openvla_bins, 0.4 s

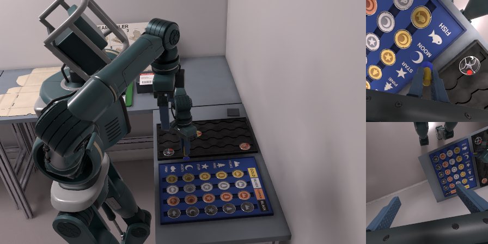R -38 -30 934, 4 79 61, 8 -61 79, 110. L 10 115 1476, 6 89 46, -58 -35 74, 15. Base. Camera 1059, -4 -79 -61

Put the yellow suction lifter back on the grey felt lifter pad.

128 128 128 128 128 128 255 167 89 173 136 127 129 0 128 128 128
